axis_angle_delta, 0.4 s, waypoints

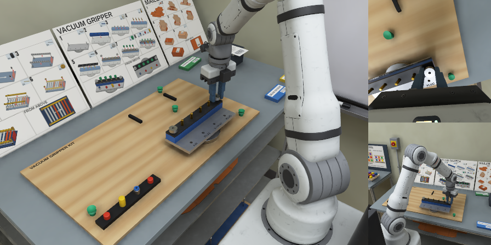R 468 -249 86, -1 0 -100, -28 -96 0, 25. Base. Camera -35 549 680, 50 -62 -60, -78 -63 1

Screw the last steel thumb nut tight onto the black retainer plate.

position: 0.1 0.0 0.1; rotation: -0.18 -0.15 -0.97 2.3; gripper: 3.5
base: 0.0 0.0 0.0
